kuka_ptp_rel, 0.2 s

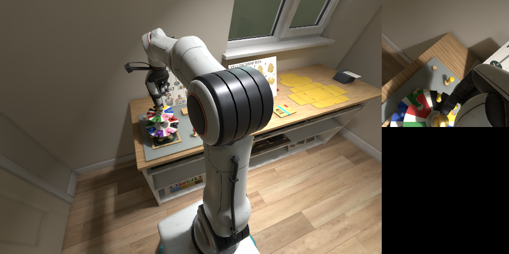R joints 2 8 92 -18 72 -25, 603 8 234, -31 0 -95, 95 3 -31, 11, tips 21 43 176, 22 89 178, 10 62 91, -14 58 81, -31 59 73. Torso joints 400. Camera 14 121 688, 62 -31 -72, -44 -90 0

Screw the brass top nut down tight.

PTP_REL {A1 -1.71, A2 -0.69, A3 0.80, A4 -7.68, A5 1.38, A6 21.22}
GRIP(0.0)
SET_thumb({thumb_x 1.0, thumb_y 0.2, thumb_z 0.3})
SET_middle({middle_x 0.1, middle_y 0.9, middle_z -0.9})
SET_ring({ring_x -0.1, ring_y 1.3, ring_z 0.1})
